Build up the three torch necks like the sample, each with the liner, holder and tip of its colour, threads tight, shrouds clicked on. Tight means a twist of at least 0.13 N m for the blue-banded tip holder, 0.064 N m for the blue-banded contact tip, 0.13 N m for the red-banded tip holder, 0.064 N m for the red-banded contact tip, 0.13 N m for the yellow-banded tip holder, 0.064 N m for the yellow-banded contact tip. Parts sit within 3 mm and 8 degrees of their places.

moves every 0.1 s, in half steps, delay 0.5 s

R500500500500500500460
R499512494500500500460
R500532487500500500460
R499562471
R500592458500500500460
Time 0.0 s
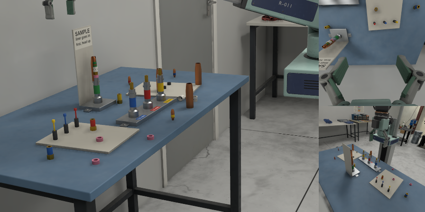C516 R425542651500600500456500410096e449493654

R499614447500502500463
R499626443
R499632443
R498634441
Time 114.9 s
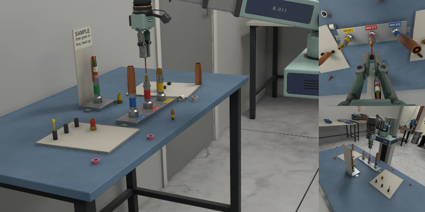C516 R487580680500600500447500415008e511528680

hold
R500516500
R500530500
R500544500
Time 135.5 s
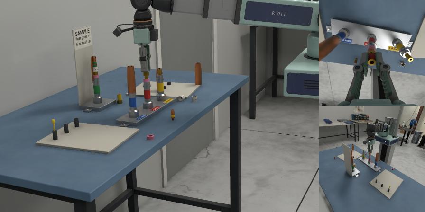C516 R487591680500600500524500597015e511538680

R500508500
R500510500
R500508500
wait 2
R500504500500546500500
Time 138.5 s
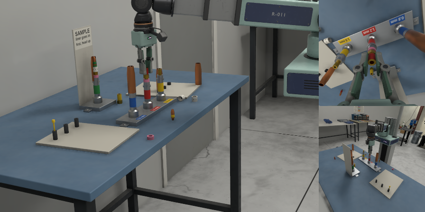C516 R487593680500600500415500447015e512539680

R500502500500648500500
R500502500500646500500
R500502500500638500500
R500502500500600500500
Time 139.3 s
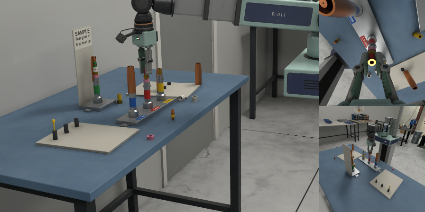C516 R487593680500600500454500589015e512539680

hold
R500502500500498500510
R500502500500498500508
hold
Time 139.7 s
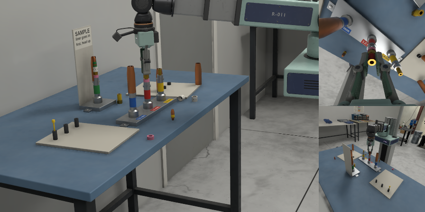C516 R487593680500600500478500597015e512539680

hold
R500498500500474500500
R500500500500430500500
R500500500500390500500
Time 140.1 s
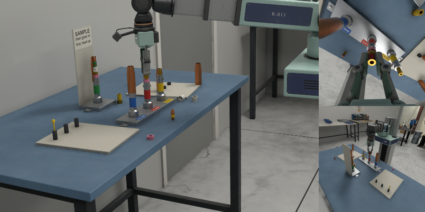C516 R487593680500600500477500597023e512539680

R500500500500366500500
R500500500500358500500
R500500500500354500500
R500500500500354500500
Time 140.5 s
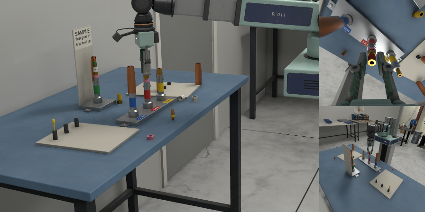C516 R487593680500600500465500594023e512539680

R500500500500354500500
R500500500500354500500
R500500500500354500500
R500500500500354500500
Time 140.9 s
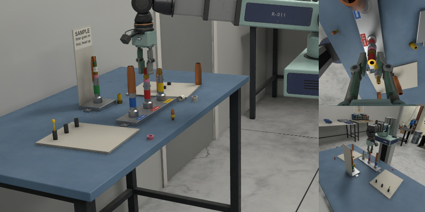C516 R487593680500600500409500542023e512539680

R500500500502354499500
R500500500502352499500
R500500500500352500500
R498500501500352500500
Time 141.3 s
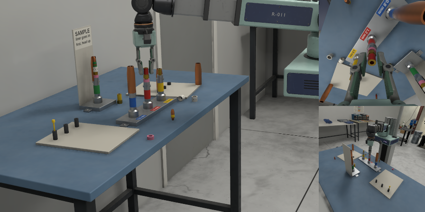C516 R487593680500600500408500462023e512539680

R498500501500354500500
R500500500500354500500
R500500500500354500500
R500500500500354500500
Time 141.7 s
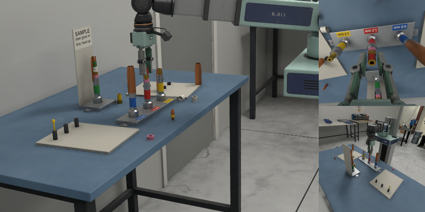C516 R487593680500600500466500406023e512539680

R500500500500354500500
R500500500500352500500
R500500500500352500500
R500500500500354500500
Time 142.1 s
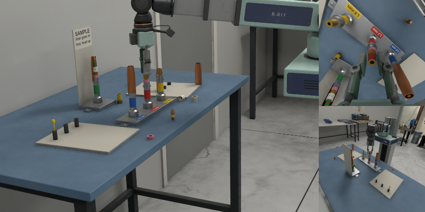C516 R487593680500600500546500411023e512539680

R500500500500354500500
R500500500500354500500
R500500500500352500500
R500500500500352500500
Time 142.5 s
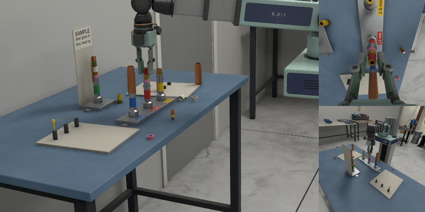C516 R487593680500600500597500475023e511539680

R500500500500354500500
R500500500500378500500
R500500500500422500500
hold
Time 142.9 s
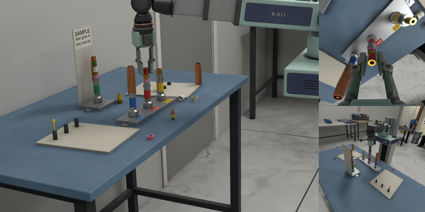C516 R487593680500600500584500554023e511539680

hold
R500500500500498500485
hold
R500500500500500500500
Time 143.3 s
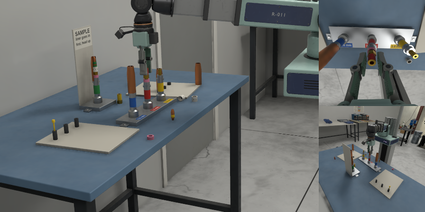C516 R487593680500600500527500596023e511539680

hold
hold
hold
R500500500500524500500
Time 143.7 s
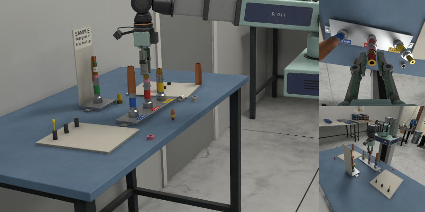C516 R487593680500600500524500597023e511539680

R500500500500568500500
R500500500500610500500
R500500500500634500500
R500500500500644500500
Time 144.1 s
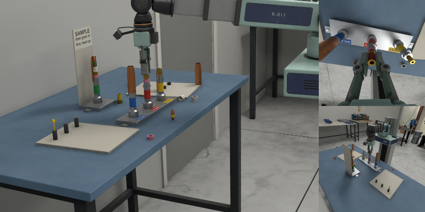C516 R487593680500600500524500597015e511539680

R500500500500646500500
R500500500500646500500
R500500500500646500500
R500500500500646500500
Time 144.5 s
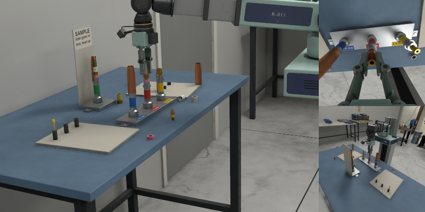C516 R487593680500600500574500567015e511539680

R499500498500646500500
R499500498500648500500
R499500498500648500500
R499500498500648500500
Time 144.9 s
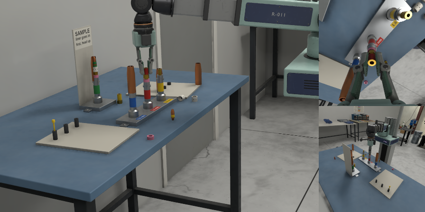C516 R487593680500600500600500501015e511539680

R500500500500646500500
R498500501500646500500
R498500501500646500500
R498500501500648500500
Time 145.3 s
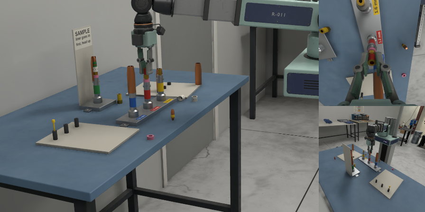C516 R487593680500600500568500427015e512539680

R498500501500648500500
R498498501500648500500
R498498501500646500500
R498498501500646500500
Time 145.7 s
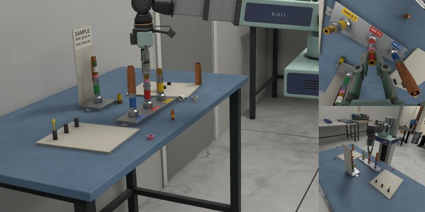C516 R487593680500600500492500400015e512539680

R498498501500646500500
R498498501500646500500
R498498501500646500500
R498498501500648500500
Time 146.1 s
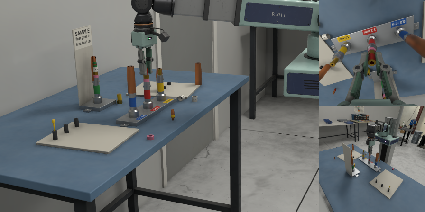C516 R487593680500600500415500447015e512539680

R500498500500648500500
R500498500500648500500
R500498500500646500500
R500498500500622500500
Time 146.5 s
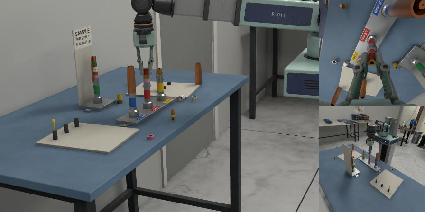C516 R487593680500600500401500516015e512539680

R500498500500578500500
hold
hold
hold
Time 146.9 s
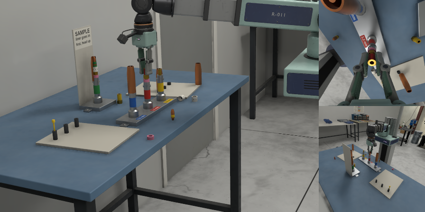C516 R487593680500600500446500584015e512539680

hold
R500498500500500500510
R500498500500500500508
hold
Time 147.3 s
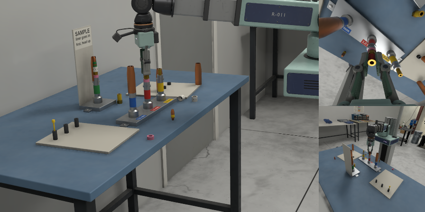C516 R487593680500600500477500597015e512540680

hold
R500500500500492500500
R500500500500454500500
R500500500500410500500
R500500500500376500500
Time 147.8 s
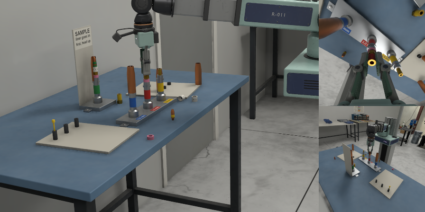C516 R487593680500600500477500597024e512539680

R500500500500360500500
R500500500500356500500
R500500500500354500500
R500500500500354500500
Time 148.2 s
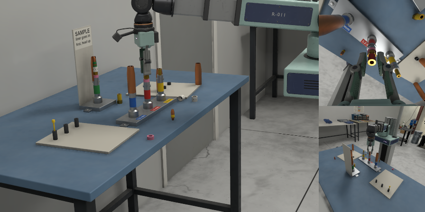C516 R487593680500600500449500586023e512539680

R500500500500354500500
R500500500500354500500
R500500500500354500500
R500500500500352500500
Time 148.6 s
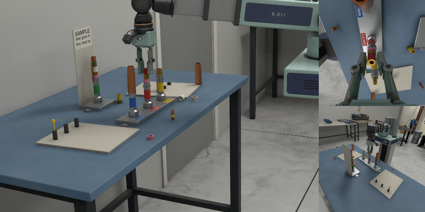C516 R487593680500600500406500533023e512539680

R500500500500352500500
R500500500500352500500
R500500500500354500500
R500500500500354500500
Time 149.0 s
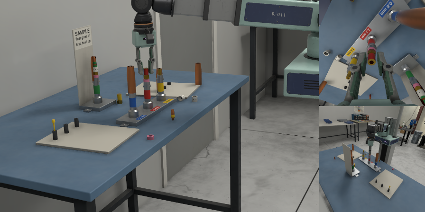C516 R487593680500600500412500453023e512539680

R500500500500354500500
R500500500501354502500
R500500500501354502500
R500500500500352500500
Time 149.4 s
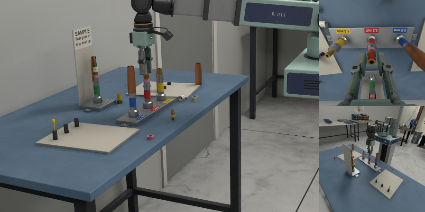C516 R487593680500600500476500403023e511539680

R500500500500352500500
R500500500500352500500
R500500500500354500500
R500500500500354500500
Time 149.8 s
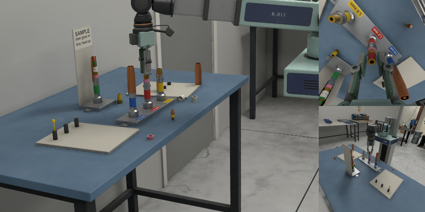C516 R487593680500600500555500417023e512539680

R500500500500354500500
R500500500500354500500
R500500500500354500500
R500500500500354500500
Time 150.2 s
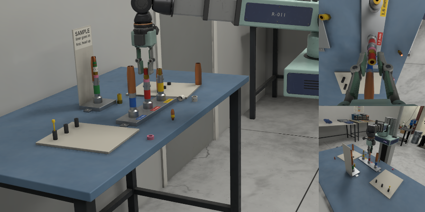C516 R487593680500600500599500485023e511539680

R500500500500360500500
R500500500500398500500
hold
hold
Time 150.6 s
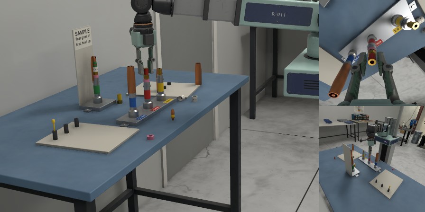C516 R487593680500600500578500562023e511539680

R500500500500494500485
hold
hold
hold
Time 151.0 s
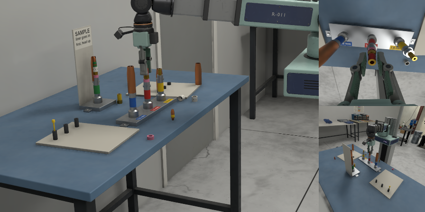C516 R487593680500600500527500596023e511539680

R500500500498508501500
R500500500498546501500
R500500500500590500500
R500500500500624500500
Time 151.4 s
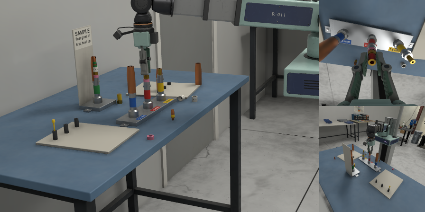C516 R487593680500600500524500597015e511539680

R500500500500640500500
R500500500500644500500
R500500500500646500500
R500500500500646500500
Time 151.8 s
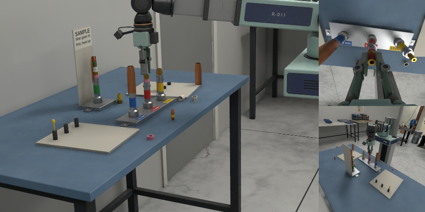C516 R487593680500600500544500590015e511539680

R500500500500646500500
R499500498500646500500
R499500498500648500500
R499500498500648500500
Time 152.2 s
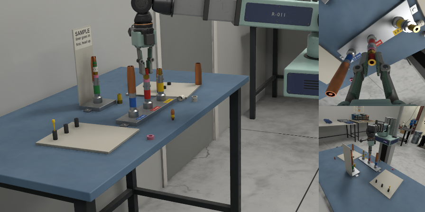C516 R487593680500600500595500532015e512539680

R499500498500648500500
R499500498500646500500
R498500501500646500500
R498500501500646500500
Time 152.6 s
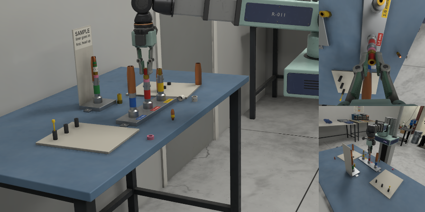C516 R487593680500600500587500452015e512539680

R498498501500648500500
R498498501500648500500
R498498501500648500500
R498498501500646500500
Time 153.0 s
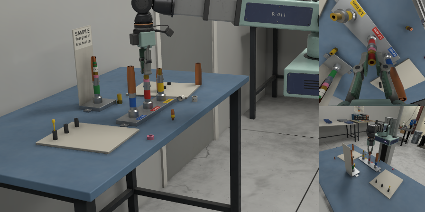C516 R487593680500600500513500401015e512539680

R498498501500646500500
R498498501500646500500
R498498501500646500500
R498498501500646500500
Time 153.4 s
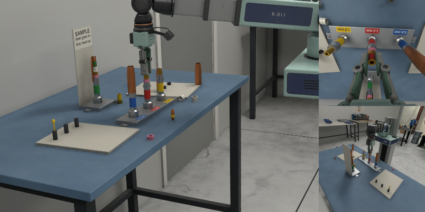C516 R487593680500600500435500424015e512539680

R498498501500648500500
R500498500500648500500
R500498500500648500500
R500498500500646500500
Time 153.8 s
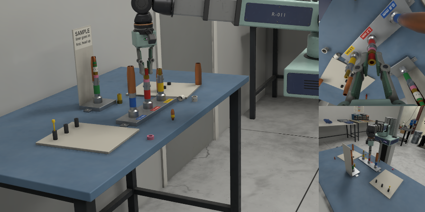C516 R487593680500600500400500496015e512539680

R500498500500640500500
R500498500500600500500
R500498500500556500500
hold
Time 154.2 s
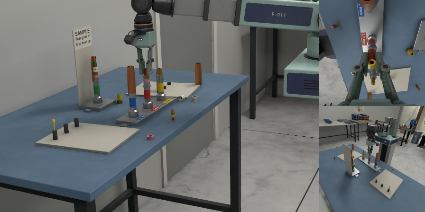C516 R487593680500600500423500563015e512539680

hold
R500498500500502500500
hold
hold
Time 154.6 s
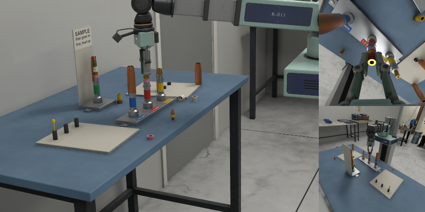C516 R487593680500600500475500597015e512540680

R500498500500500500514
hold
hold
hold
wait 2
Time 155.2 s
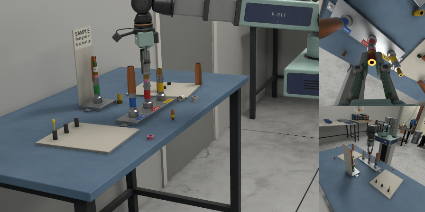C516 R487593680500600500477500597015e512540680

R500502500500476500500
R500502500500436500500
R500504500500398500500
R500506500500376500500
R500508500500366500500
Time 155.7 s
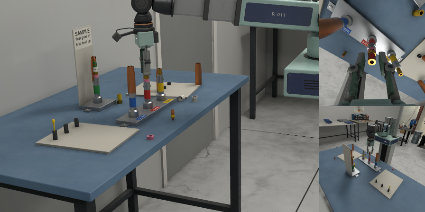C516 R487593680500600500477500597029e512539680

R500506500500364500500
R500506500500362500500
R500506500500364500500
R500506500500364500500
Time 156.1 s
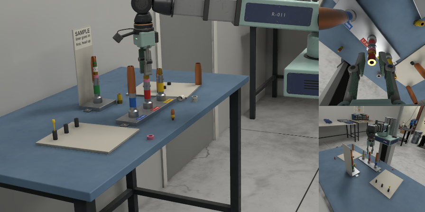C516 R487594680500600500436500577029e512540680

R500506500500362500500
R500506500500362500500
R500506500500362500500
R500506500500364500500
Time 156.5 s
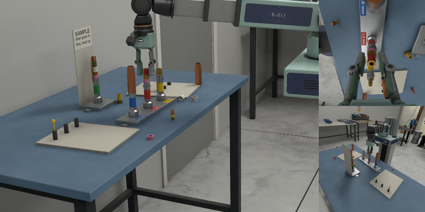C516 R487595680500600500402500520029e511541680

R500506500500364500500
R500506500500362500500
R500504500500362500500
R500502500500386500483
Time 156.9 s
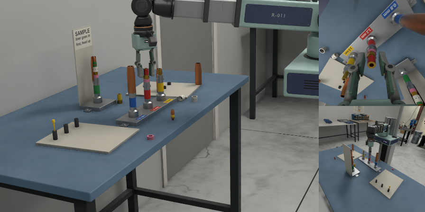C516 R487596680500600500416500446029e512542680

R500500500500428500500
hold
hold
hold
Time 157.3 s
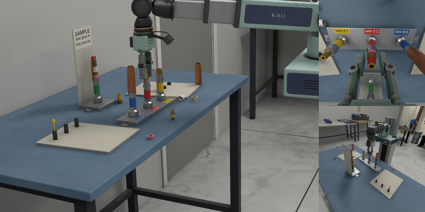C516 R487597680500600500478500402029e512542680

hold
R500500500500500500494
hold
hold
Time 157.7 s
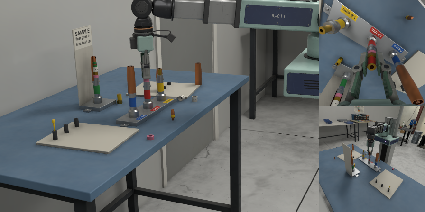C516 R487597680500600500519500402017e511542680

R500500500500538500500
R500500500500578500500
R500500500500608500500
R500500500500620500500
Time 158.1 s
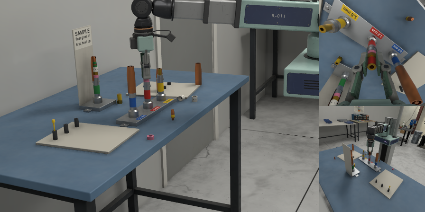C516 R487597680500600500519500402017e511542680

R500500500500624500500
R500500500500624500500
R500500500500624500500
R500500500500622500500
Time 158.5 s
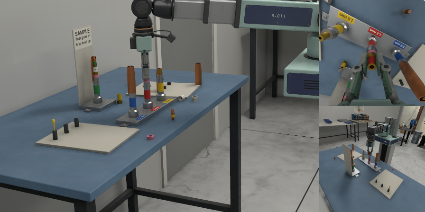C516 R487597680500600500486500401017e512542680

R500500500500614500500
R500500500500600500500
R500500500500584500500
R499500498500570500500
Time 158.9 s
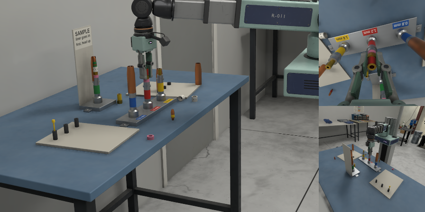C516 R487597680500600500426500433017e512543680

R499500498500548500500
hold
R500500500500512500500
hold
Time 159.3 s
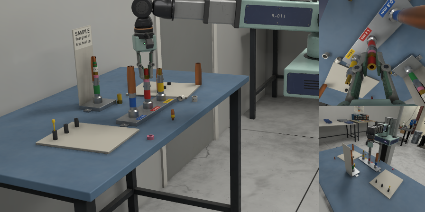C516 R487597680500600500401500485017e512543680

hold
hold
R500500500500502500512
hold
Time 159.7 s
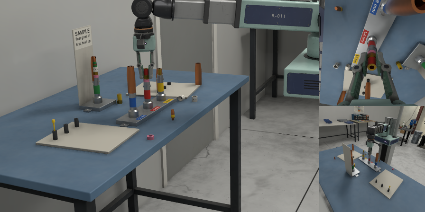C516 R487597680500600500400500505018e512543680

hold
hold
hold
hold
R500486500
